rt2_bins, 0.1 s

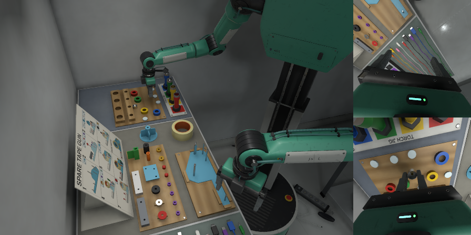R 206 -671 73, -1 0 -100, 64 76 -1, 26. L 652 31 253, 0 0 -100, 0 100 0, 110. Base. Camera 1105 118 929, -62 -42 -66, -57 82 1

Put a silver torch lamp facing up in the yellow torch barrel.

0 118 139 140 128 127 128 211 128 128 128 128 128 128 0 128 128 128
